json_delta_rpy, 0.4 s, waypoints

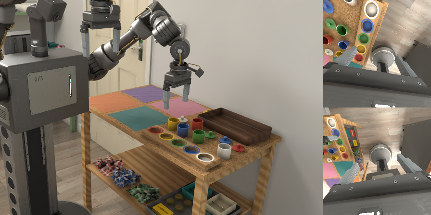R 457 -24 461, 0 0 -100, 0 -100 0, 110. L 553 262 243, 0 0 -100, 0 -100 0, 110. Base. Camera 1261 -707 687, -58 73 -36, 76 64 6

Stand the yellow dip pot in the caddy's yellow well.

{"right": {"position": {"x": -0.6, "y": 1.7, "z": 0.0}, "rotation": {"roll": -0.1, "pitch": -0.1, "yaw": 0.0}}, "left": {"position": {"x": -0.4, "y": 0.4, "z": 0.4}, "rotation": {"roll": -0.1, "pitch": -0.1, "yaw": 0.0}}, "base": {"forward": 43.4, "left": 4.0, "turn_left": 11.1}}
